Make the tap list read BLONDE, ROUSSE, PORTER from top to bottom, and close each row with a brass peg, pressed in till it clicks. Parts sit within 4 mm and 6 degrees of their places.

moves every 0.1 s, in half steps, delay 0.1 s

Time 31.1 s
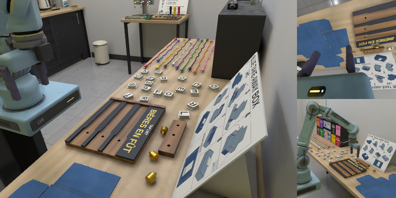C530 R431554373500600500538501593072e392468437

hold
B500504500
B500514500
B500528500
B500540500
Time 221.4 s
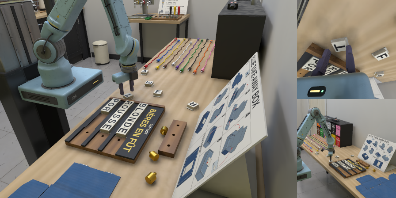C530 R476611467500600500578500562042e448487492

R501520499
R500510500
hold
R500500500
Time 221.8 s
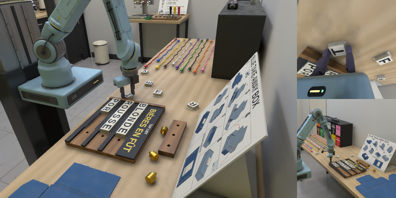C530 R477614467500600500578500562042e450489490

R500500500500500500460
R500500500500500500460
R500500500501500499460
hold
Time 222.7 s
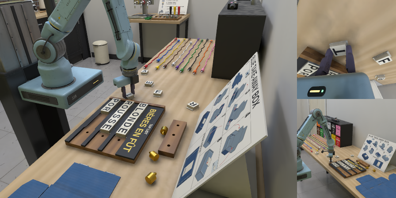C530 R477613467500600500578500562035e449488490

R499462496500494500500
R492454483500482500500
R484458469500470500500
R475468454500464500500
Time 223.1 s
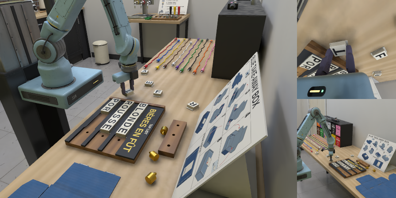C530 R475606464500600500572500570035e442483489

R471478447500462500500
R470488443500462500500
R469494441500462500500
R470498443500464500500
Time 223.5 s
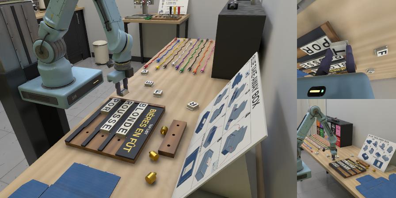C530 R469602453500600500549500587035e436480480

R470498443500464500500
R470498443499464499500
R469500441499462499500
R469500441500462500500
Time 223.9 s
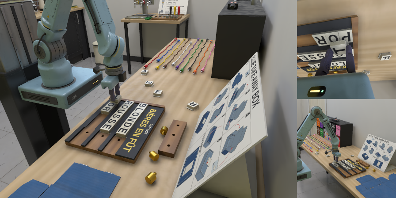C530 R462601440500600500523500597035e431480469

R470500443500464500500
R470500443500464500500
R469500441500464500500
R469500441500464500500
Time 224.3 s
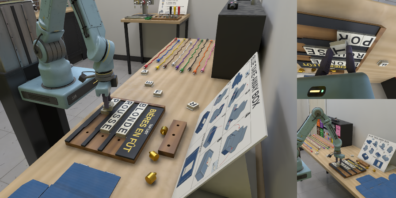C530 R455601427500600500494500600035e425481459

R469500444500464500500
R470500443500462500500
R470500443500462500500
R469500441499462499500
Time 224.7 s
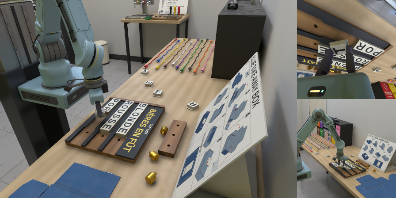C530 R448601415500600501467499594035e419483450

R469500441499464499500
R469500441500464500500
R470500443500464500500
R470500443500462500500
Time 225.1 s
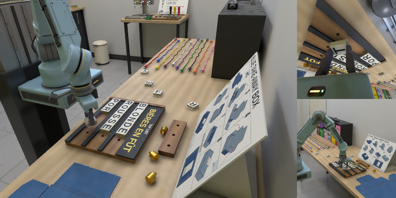C530 R442601403500600500444500583035e414485444

R469502441500462500500
R469504441500464500500
R470506443500464500500e478520468
R471508444499464499500e478522468
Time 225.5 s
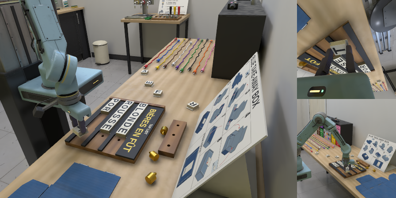C530 R435602391500600501423500564035e407489435

R473514449500464500500e475524466
R480520461500470500500e481524468
R486522474500478500500e488522476
R495516489499488501500e495512486
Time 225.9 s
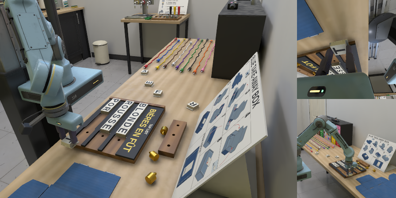C530 R430605380500600501409500542035e402494428

R497508497e497506494
R500502500500498500500e499502499
hold
R500500500
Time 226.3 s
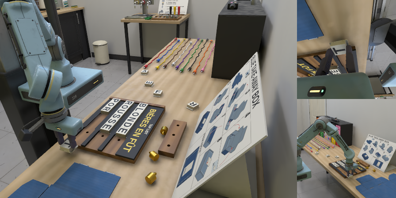C530 R429607378500600500407500537035e401496426

hold
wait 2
R500498500503502497500
R503498500506504497500
R503504503
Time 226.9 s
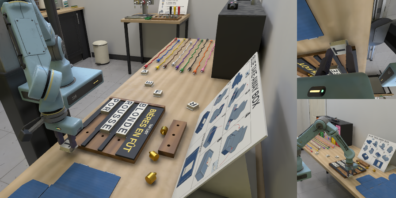C530 R429607378500600501407500537035e400496426

R507508510
R509508524
R513506537
R518506541
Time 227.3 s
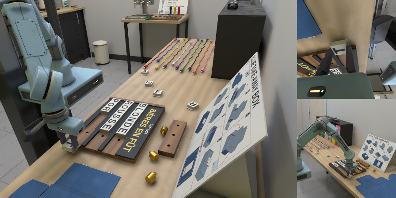C530 R431608382501600503408500538035e402495427

R516508537
R508508523
hold
R500508503
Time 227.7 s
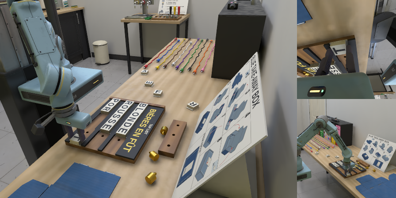C530 R433609388501600502408500538035e403494429

hold
hold
R508506520
R518506541
R527506566
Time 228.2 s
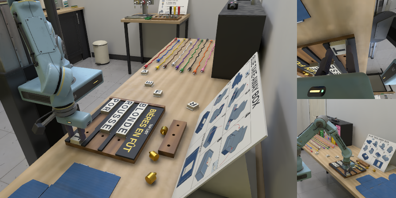C530 R434609391501600503408500538035e405492431

R532506583
R535506591
R535504588
R534504584
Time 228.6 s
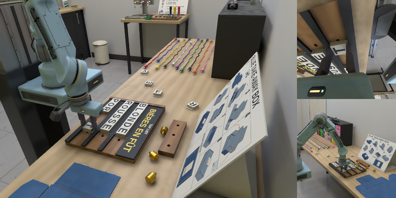C530 R440609406501600502408500538035e410489437

R531504576
R522504554
R512504530
hold
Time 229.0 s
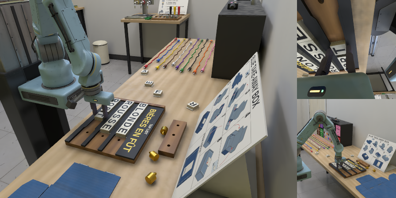C530 R447609422501600503408500538035e416485445

R501502504500500500510
R500502500500500500507
hold
hold
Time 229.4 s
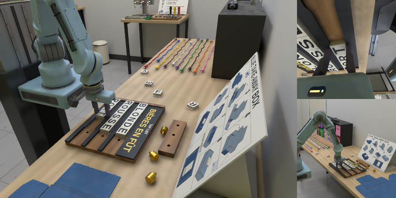C530 R447609423502600503408500538042e416485445

hold
hold
R503486509
R507474521
R523474550
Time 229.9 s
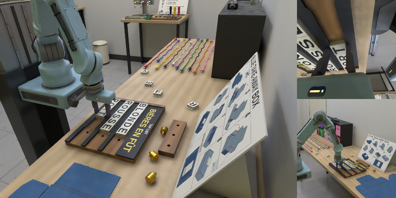C530 R448608423501600503408500538042e416485446

R542482573
R552490586499498501500e543486559
R552496589e548492559
R552500589
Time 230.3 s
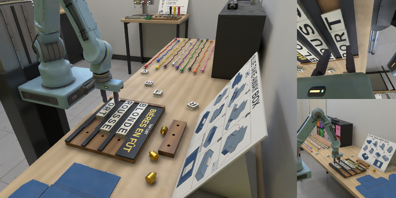C530 R457603440501600502407500537042e423480459

R552500589
R552500589500498500500
R551500587499498501500
R552500586
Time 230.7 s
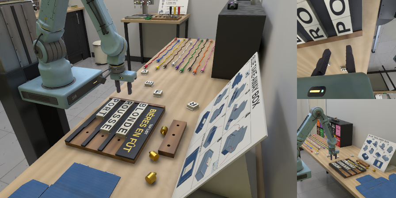C530 R467603457501600502407500537042e430480468

R552500589500498500500
R551500587
R551502587
R552506586497498500500
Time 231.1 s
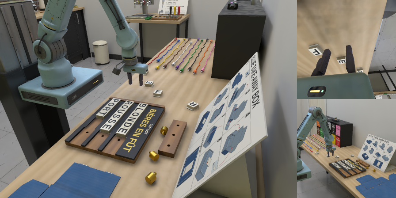C530 R480603478500600501407500536042e439482483

R548510582
R537516564
R527520546
R515516524
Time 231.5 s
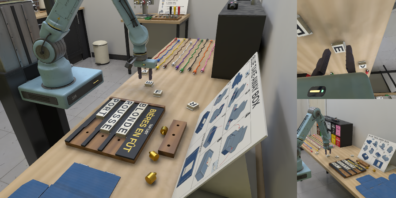C530 R488606493500600500406500535042e445485491

R505510509
hold
hold
hold
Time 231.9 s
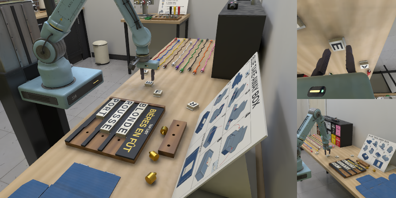C530 R491608496500600500406500535042e448487493

hold
hold
R506514500
R508526500500498500500
R508526500
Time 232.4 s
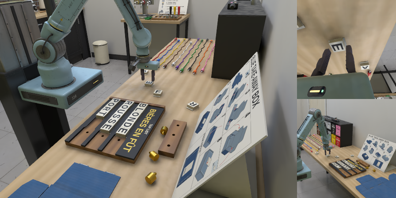C530 R491610496500600500406500535042e449488493

R503518500
R500512500
hold
hold
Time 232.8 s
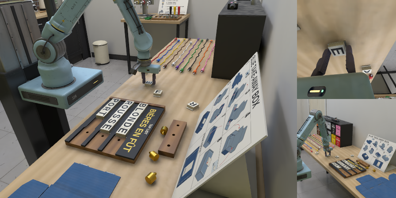C530 R492614496500600500406500534042e452491493

R500498500500500500460
R500500500500500500460
R500500500500500500460
R500500500500500500464
hold
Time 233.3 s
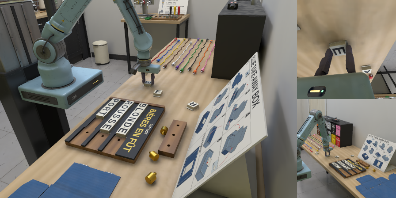C530 R492613496500600500406500534035e452491493

hold
hold
hold
R500482500500502500500e487488507
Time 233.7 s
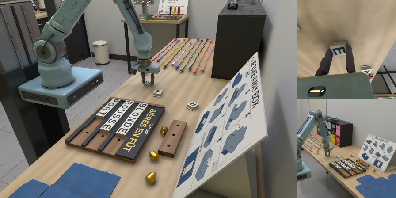C530 R492614496500600500406500534035e452491493

R500462497500508500500
R493454487500520500500
R486460471500532500500
R482468459500536500500
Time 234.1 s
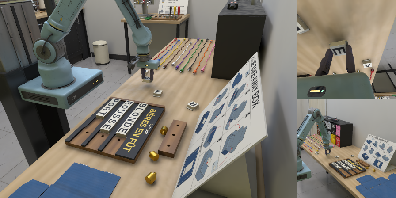C530 R490605493500600500412500548035e445485493

R480478453501538501500
R477488450501538501500
R477492447500538500500
R477496447500538500500
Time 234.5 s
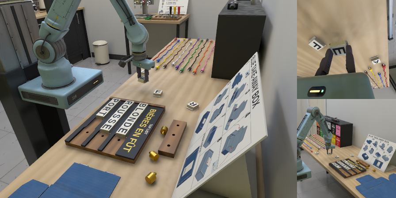C530 R486601482500600501429500571035e441482489

R477498447499538501500
R477500447499538501500
R476500449500536500500
R476500446500538500500
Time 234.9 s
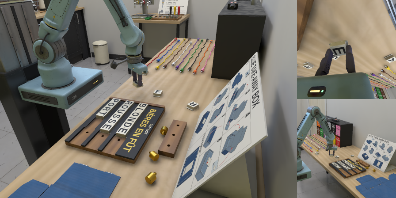C530 R481601472500600500450500586035e439481486

R477500447500538500500
R478500449500538500500
R477500447500538500500
R477500447500536500500
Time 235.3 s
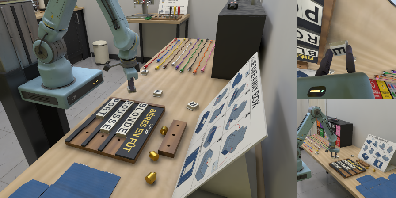C530 R476601460500600501477499597035e437481481

R477500447499538501500
R477500447499538501500
R477500447500538500500
R477500447500538500500
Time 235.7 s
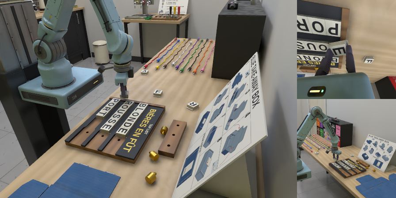C530 R470601449500600500506500600035e436481477

R477500447500538500500
R477500447500538500500
R477500447500536500500
R477500447500538500500e503506486
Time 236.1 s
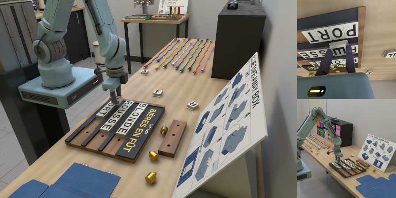C530 R465601437500600501534499594035e435482472

R477498447500538500500e503508486
R477500447499538501500e502508482
R477500447499538501500e500508477
R478500449499538499500e500508477
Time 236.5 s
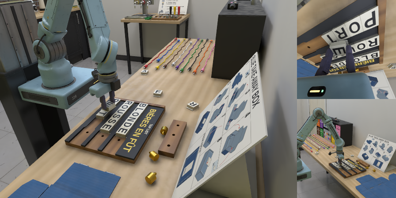C530 R459601424500600500563500578035e435484466

R477500447499538499500e503510477
R476500446500538500500e503512477
R477500447500536500500
R477500447500538500500
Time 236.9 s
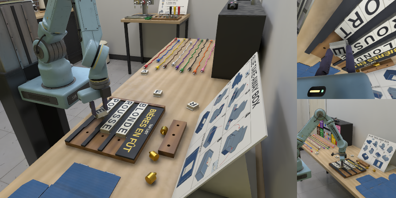C530 R454601412500600500582500557035e435486461

R477500447500538500500
R477500447500538500500
R477498447500538500500
R477500447500538500500
